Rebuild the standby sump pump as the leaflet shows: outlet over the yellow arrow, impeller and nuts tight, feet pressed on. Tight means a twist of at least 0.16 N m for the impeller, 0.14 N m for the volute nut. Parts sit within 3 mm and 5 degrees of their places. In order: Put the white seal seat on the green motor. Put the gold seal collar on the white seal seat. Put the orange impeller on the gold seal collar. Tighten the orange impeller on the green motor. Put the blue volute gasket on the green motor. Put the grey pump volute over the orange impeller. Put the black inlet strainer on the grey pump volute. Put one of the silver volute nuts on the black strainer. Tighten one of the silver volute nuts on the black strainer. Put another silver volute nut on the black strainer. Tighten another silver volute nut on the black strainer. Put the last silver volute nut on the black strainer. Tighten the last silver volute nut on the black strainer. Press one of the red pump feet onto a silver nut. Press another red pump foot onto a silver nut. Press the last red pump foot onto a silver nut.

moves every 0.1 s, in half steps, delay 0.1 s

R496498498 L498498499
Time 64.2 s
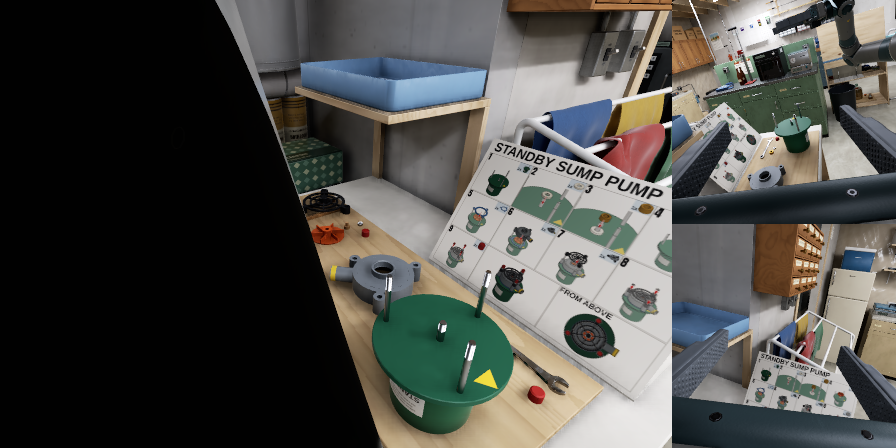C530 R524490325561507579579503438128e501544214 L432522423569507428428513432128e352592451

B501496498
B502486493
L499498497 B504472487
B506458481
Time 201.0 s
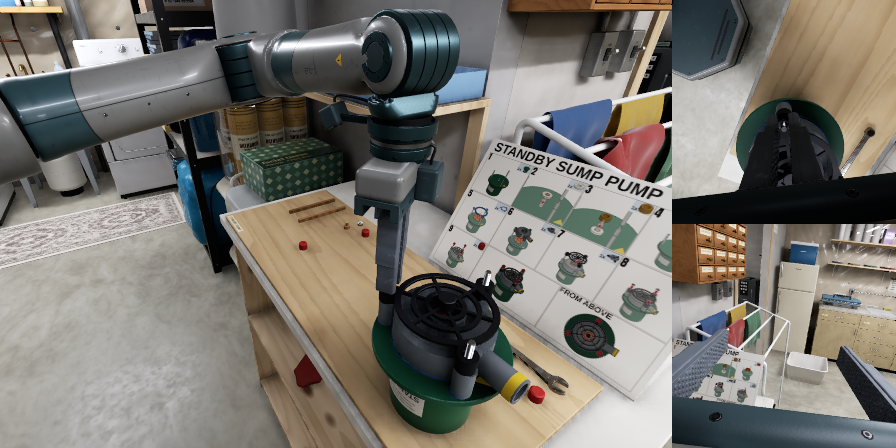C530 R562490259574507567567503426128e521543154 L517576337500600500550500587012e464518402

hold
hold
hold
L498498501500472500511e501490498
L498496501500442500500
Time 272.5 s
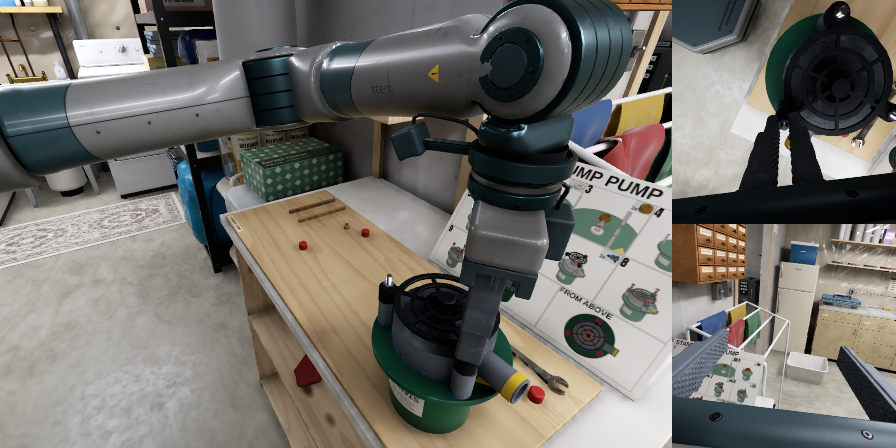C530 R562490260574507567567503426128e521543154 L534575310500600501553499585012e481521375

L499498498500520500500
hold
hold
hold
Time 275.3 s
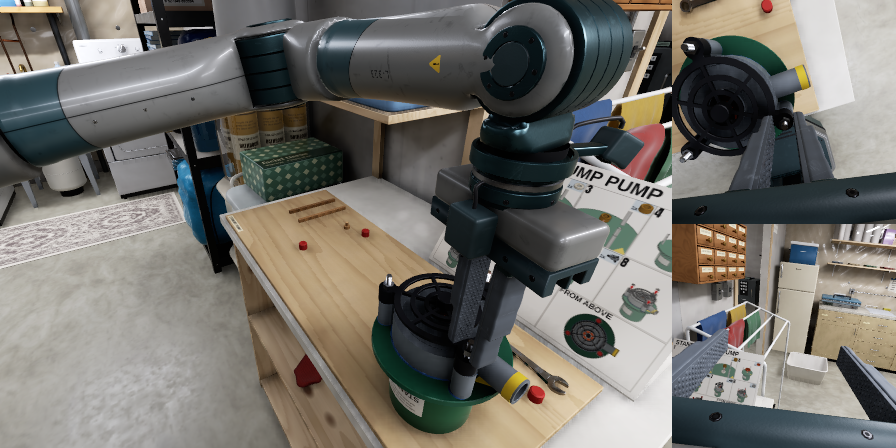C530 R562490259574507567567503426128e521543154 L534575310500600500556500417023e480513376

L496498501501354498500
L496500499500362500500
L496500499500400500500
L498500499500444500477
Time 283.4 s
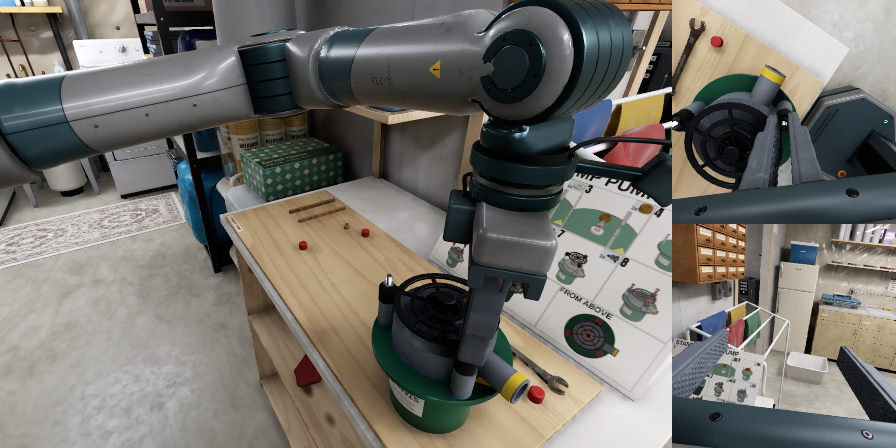C530 R562490259574507567567503426128e521543154 L535575310500600501448501414012e481517375

L500498500500646500500
L500498500500646500500
L498498499500646500500
L498498499500644500500
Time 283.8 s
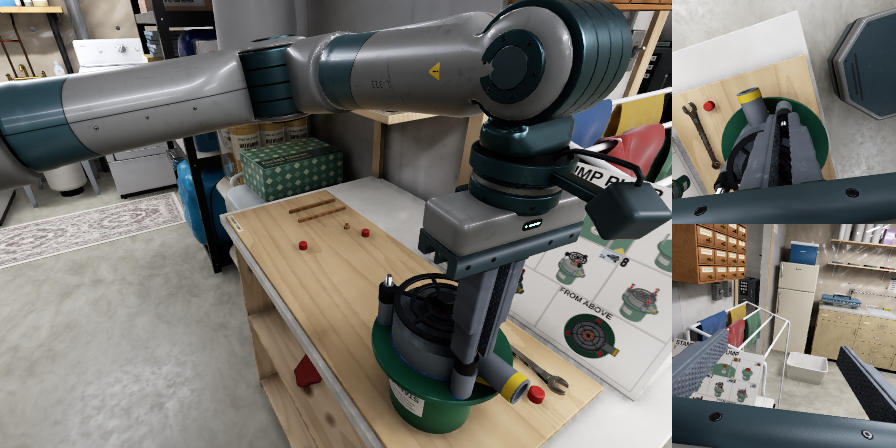C530 R562490259574507567567503426128e521543154 L534575310500600500402500481012e481519375

L498498499500646500500
L498498499500646500500
L498498499502646501500
L498498499500646500500
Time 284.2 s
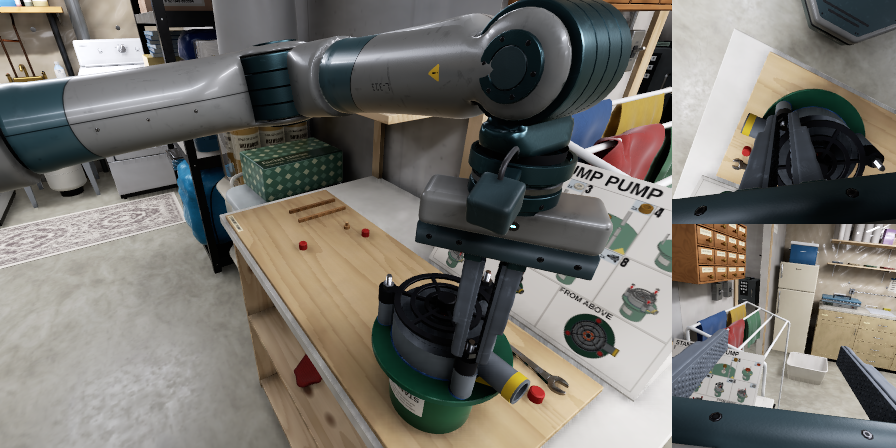C530 R562490259574507567567503426128e521543154 L534575310500600500420500559012e481520375

L498498499500646500500
L498498499500646500500
L498498499500646500500
L498498499500646500500
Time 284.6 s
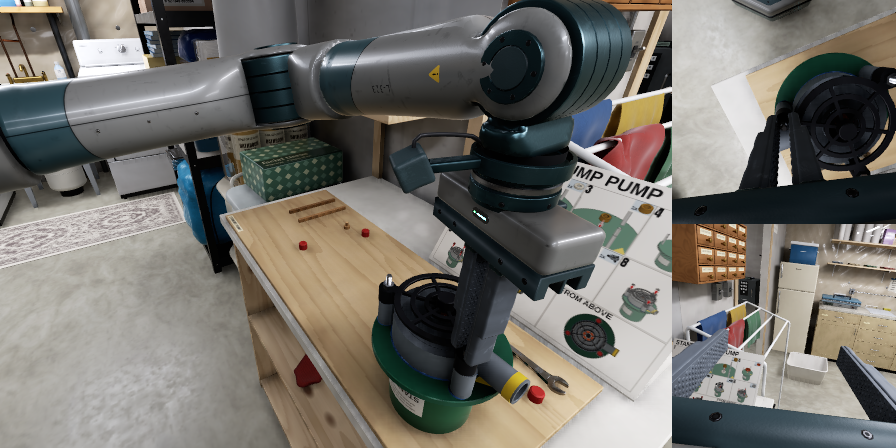C530 R562490260574507567567503426128e521543154 L534575310500600500490500599012e481521375

L498498499500638500500
L498498499500600500500
hold
hold
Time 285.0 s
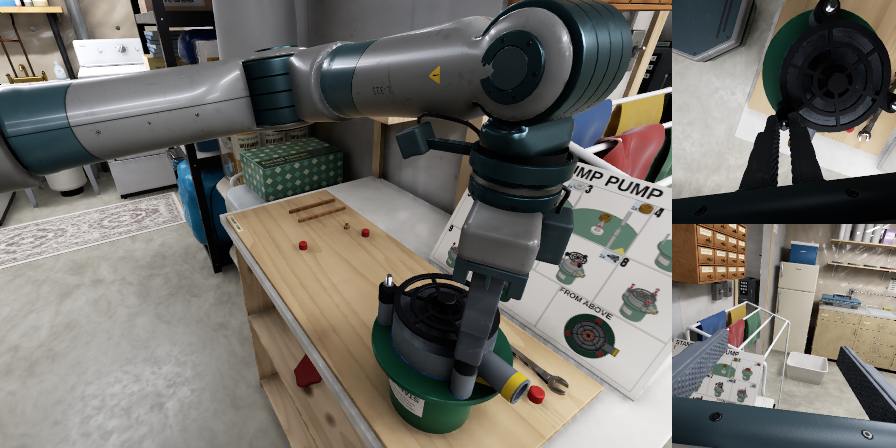C530 R562490259574507567567503426128e521543154 L534575310500600501557500582012e481521375

hold
hold
hold
L499498498501472498511
L499496498501442498500
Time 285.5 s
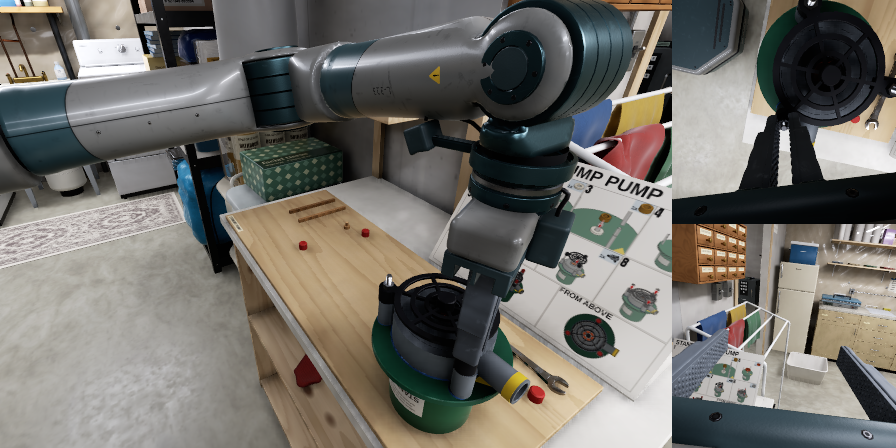C530 R562490260574507567567503426128e521543154 L534575310500600501560500580012e481521375

L499496498501404498500
L496496499499378498500
L498498501498362499500
L498498501498356499500
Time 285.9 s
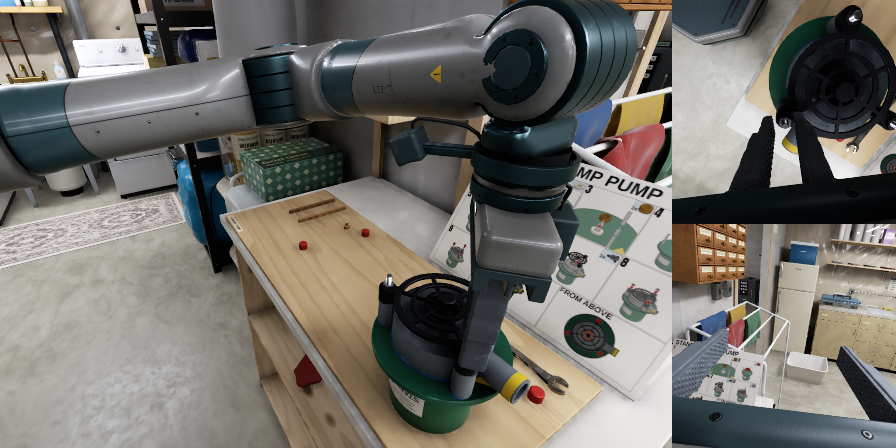C530 R562490259574507567567503426128e521543154 L535575309500600501511499599023e481520375

L498498501500354500500
L498498501500354500500
L498498501501354498500
L498498501499354498500
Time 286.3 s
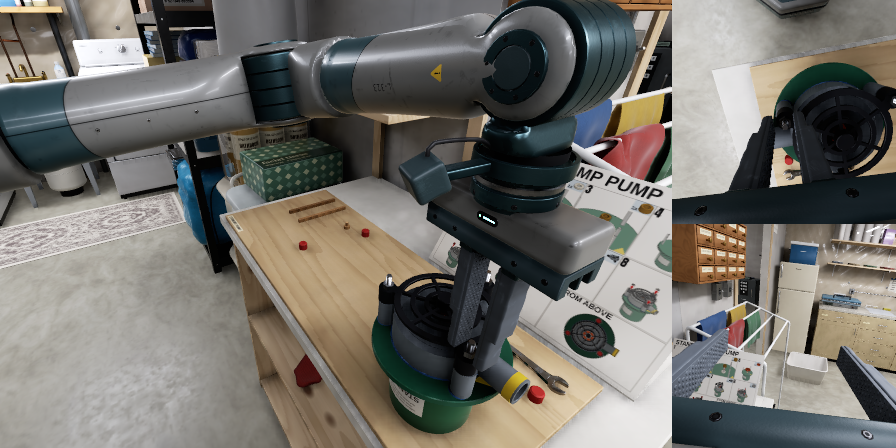C530 R562490259574507567567503426128e521543154 L535575310500600501434499575023e481519375

L498498501499354498500e500500500
L498498501498354499500
L498498501498354499500
L498498501500354500500
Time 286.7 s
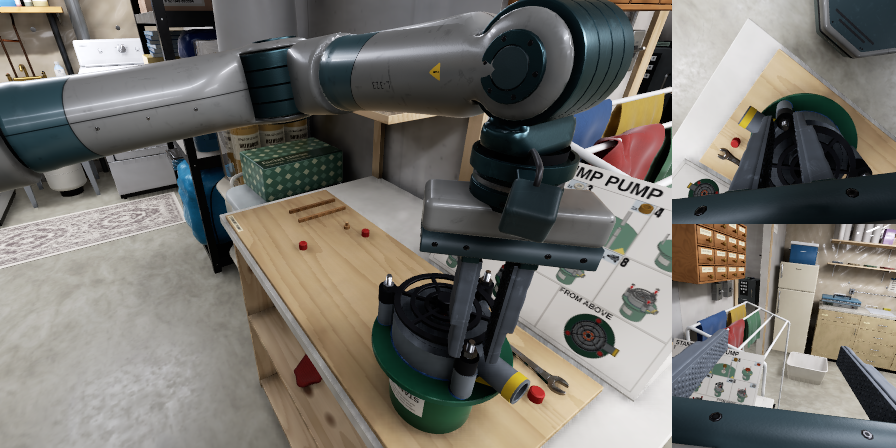C530 R562490259574507567567503426128e521543154 L535575310500600500400500502023e481518375

L498498501501356498500
L497498503501356498500
L498498501501354498500
L498496501499354498500
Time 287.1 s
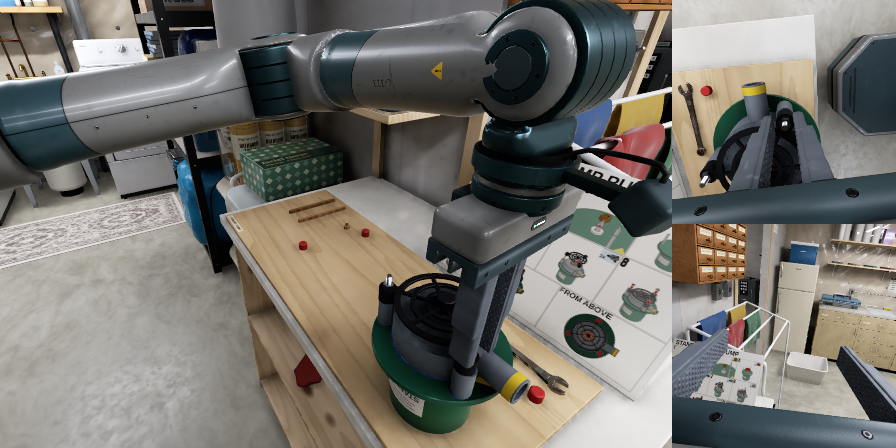C530 R562490259574507567567503426128e521543154 L535575310500600501431501428023e481517375

L496496501498354499500
L496498501498354499500
L495498503500354500500
L495498503501354498500
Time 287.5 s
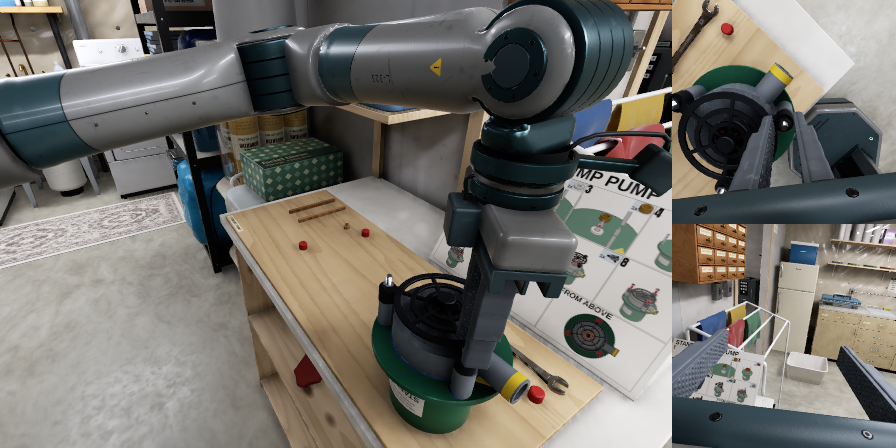C530 R562490259574507567567503426128e521543154 L535575310500600500507500400023e480515375

L496498501501354498500
L496498501501354498500e501494496
L496498501498354499500
L496500499498362499500
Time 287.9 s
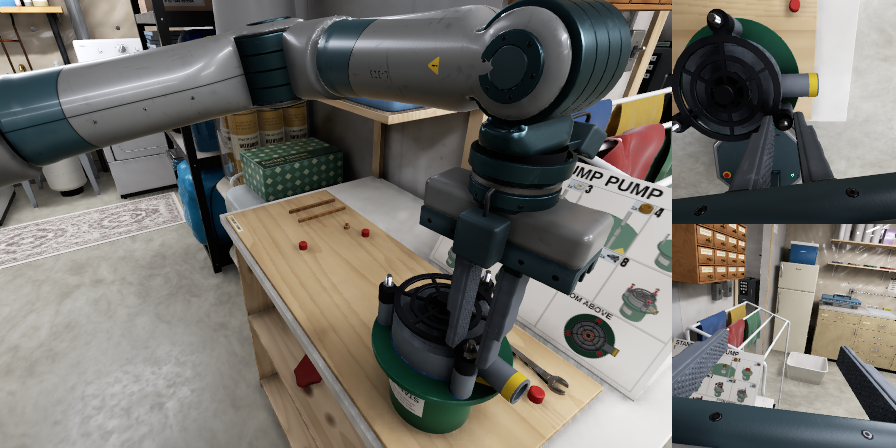C530 R562490259574507567567503426128e521543154 L534575310500600501579500438023e480513376

L496500499500400500500
L496500499500444500477
hold
L496498501500502500500
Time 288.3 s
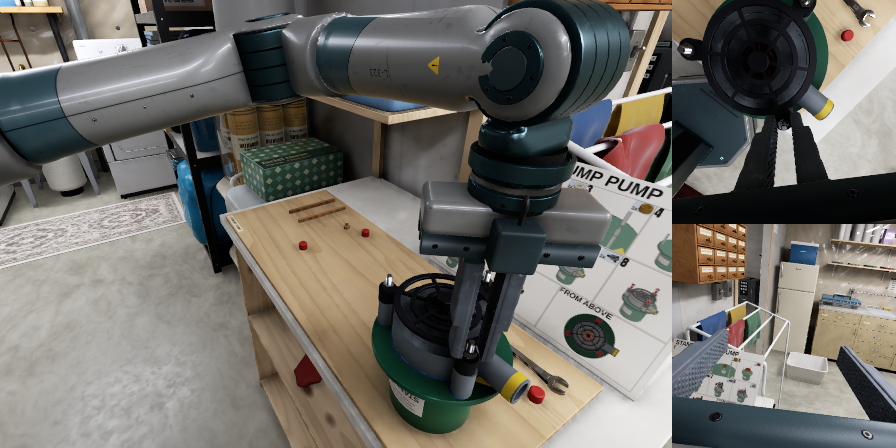C530 R562490259574507567567503426128e521543154 L534575310500600501599500488012e480512375

L498498501500530500500
L498498501500560500500
L498498501500594500500
L498498501500620500500
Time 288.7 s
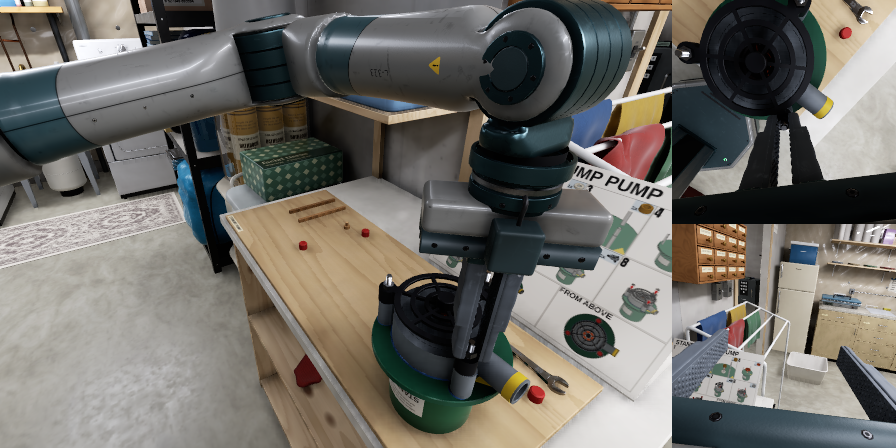C530 R562490259574507567567503426128e521543154 L534575310500600501595500469012e480513375

L498498501500638500500
L498498501500644500500
L499498502500646500500
L499498502500644500500
